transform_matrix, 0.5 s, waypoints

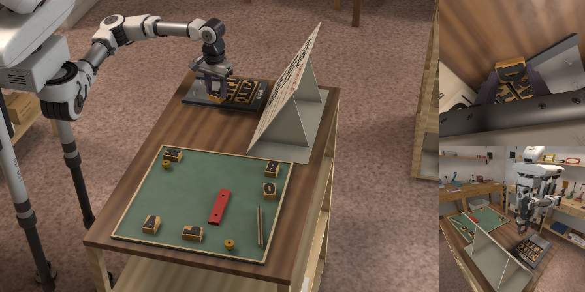R 624 312 84, 1 -1 -100, -94 34 -1, 49. Base. Camera 1181 -1363 1226, -25 75 -61, 96 28 -5
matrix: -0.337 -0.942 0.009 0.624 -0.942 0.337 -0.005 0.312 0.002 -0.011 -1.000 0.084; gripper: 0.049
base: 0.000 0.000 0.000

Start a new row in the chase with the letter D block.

matrix: -0.051 -0.999 0.011 0.572 -0.999 0.052 0.005 0.451 -0.006 -0.010 -1.000 0.071; gripper: 0.040
